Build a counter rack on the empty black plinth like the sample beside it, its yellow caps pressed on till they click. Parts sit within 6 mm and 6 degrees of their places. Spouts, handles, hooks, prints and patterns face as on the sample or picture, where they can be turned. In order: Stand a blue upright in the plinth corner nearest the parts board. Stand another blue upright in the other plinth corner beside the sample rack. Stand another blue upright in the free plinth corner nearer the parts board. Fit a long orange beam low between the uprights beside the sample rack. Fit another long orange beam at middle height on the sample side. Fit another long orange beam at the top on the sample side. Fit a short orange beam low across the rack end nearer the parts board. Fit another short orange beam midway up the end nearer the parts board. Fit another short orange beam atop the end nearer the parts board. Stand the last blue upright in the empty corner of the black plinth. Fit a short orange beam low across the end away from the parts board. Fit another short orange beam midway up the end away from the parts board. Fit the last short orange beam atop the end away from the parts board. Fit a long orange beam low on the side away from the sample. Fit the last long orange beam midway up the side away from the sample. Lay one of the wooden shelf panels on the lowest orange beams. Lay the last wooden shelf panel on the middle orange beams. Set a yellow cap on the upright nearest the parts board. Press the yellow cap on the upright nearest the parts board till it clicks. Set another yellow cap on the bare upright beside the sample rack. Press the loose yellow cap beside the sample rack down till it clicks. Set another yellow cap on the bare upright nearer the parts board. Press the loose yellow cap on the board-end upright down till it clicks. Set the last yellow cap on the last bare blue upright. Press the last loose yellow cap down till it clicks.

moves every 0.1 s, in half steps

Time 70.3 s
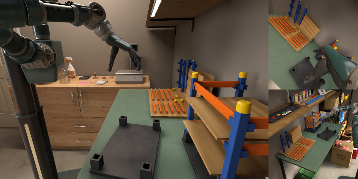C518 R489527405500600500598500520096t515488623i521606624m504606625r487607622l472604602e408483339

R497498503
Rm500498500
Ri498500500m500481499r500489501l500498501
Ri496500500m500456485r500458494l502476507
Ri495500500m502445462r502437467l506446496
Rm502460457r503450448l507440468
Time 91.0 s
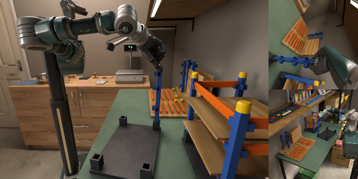C518 R525526394556582489527495596004t516534624i516560625m507545563r490543556l478541551e413493386

R487520518493500496500
R494526510497500497500
R496526505
R497522503
R497514503
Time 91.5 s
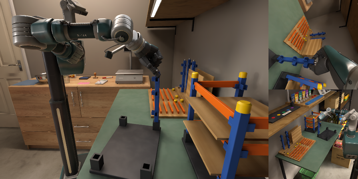C518 R523532396558580485528497596004t516534624i516560625m507545563r490543556l478541551e410493386

R496510505
hold
hold
hold
hold
R499498502
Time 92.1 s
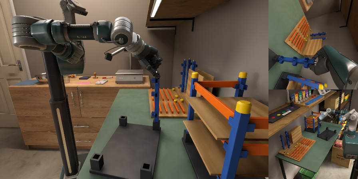C518 R523534396558580486527497596004t515534623i516560625m507545563r490543556l478541551e410493386

hold
hold
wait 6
Rt503516495i503483494
Rt500500499i500499500
Rt500499500i500501500
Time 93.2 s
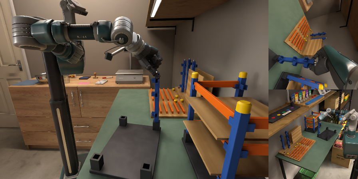C518 R523533396558580486527497596006t515532624i516561626m507545563r490543556l478541551e410493386

Rt500499500i500501500
Rt500499500i500502500
Rt500498500i499502500
Rt500494500i499505499m500499504r500499502l500499501
Ri499504500r500498506l501498505
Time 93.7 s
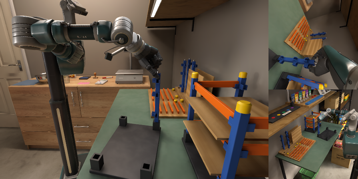C518 R523533396558580486527497596012t515527624i515566625m507544565r490542557l478541552e410493386

Rt500497500i500503500m500499508l500499504
Rm500500505
Rt500500501m500501504r500500502l500500502
Rm500500502r500500502
Rm500500502r500500502
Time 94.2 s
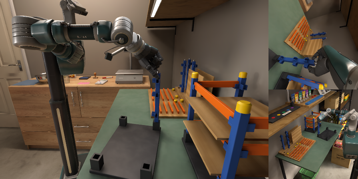C518 R523533396558580486527497596015t515526625i515568625m507544572r490541563l478540557e410493386

Rm500500502r500500502l501500502
Rm500500502r500500502
hold
Rl500500501
R502498501l500499501
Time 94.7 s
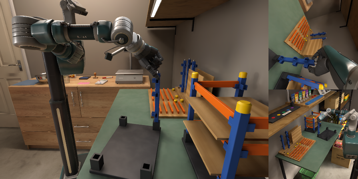C518 R523533396558580486527497596015t515526625i515568625m507544574r490541566l479540559e410493386

hold
hold
hold
R497490503
R497478503
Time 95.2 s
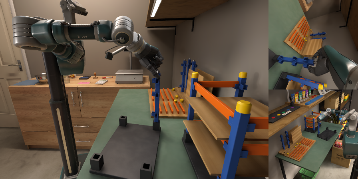C518 R523533396558580486527497596015t515526625i515568625m507544574r490541566l478539560e411493386

R498462506
R502452513500498500500
R514458533498496499500
R529472555501494498500
R544484578503490497500e551516499
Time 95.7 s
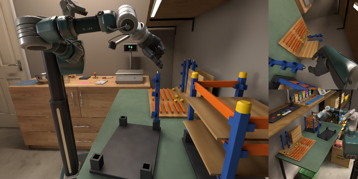C518 R526524402559580487525497597015t515526625i515568625m507544574r490541566l478539560e414493386

R550492591503488497500e564528500
R554498600503488497500
R551502603503488497500
R545504595501492496500
R542504586501494496500e608648531
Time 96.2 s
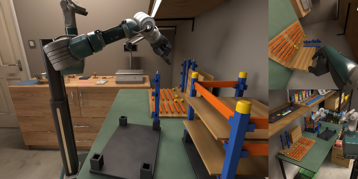C518 R541524428561579495515495599015t515526625i515568625m507544574r490541566l478539560e435510387

R546500585501496496500e610630550
R552494596498496496500
R552496601497496497500
R552492601
R551492600498496499500
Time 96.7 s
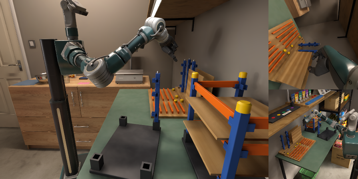C518 R555524453562578497511495599015t515526625i515568625m507544574r490541566l478539560e462531403

R552492598
R552494598497498497500
R552494598496498499500
R552492598496496499500
R552492598
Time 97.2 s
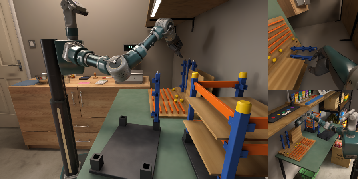C518 R570523478562578496508499600015t515526625i515568625m507544574r490541566l478539560e481531423

R551496594497498497500
R548498592497498497500
R547500589
R546504585500498497500
R539512577498496499500
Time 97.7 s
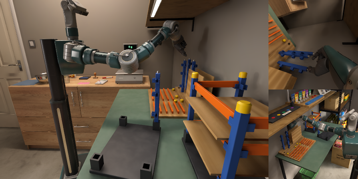C518 R583524501563578496506500600015t515526625i515568625m507544574r490541566l478539560e491526445

R533518566
R522520545
R510520525500500497500
R501514508
R497506503
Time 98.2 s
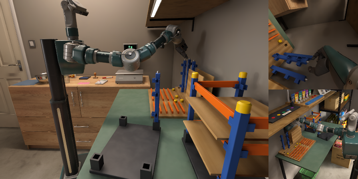C518 R588529509563577496505501600015t515526625i515568625m507544574r490541566l478539560e493525454

hold
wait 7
R494498500
hold
hold
hold
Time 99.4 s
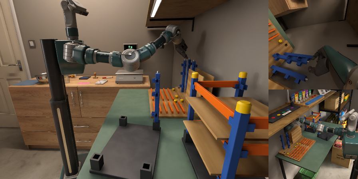C518 R588529509563577496505501600015t515526625i515568625m507544574r490541566l478539560e493525454

R496508502
R495518503
R496528502
R497530503
R496528502
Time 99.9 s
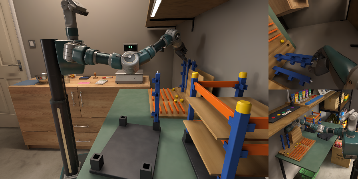C518 R588535509563577496505501600015t515526625i515568625m507544574r490541566l478539560e493528453

R496520502
R496510502
hold
hold
Rt500504500i500498500
Rt500506500i500496500
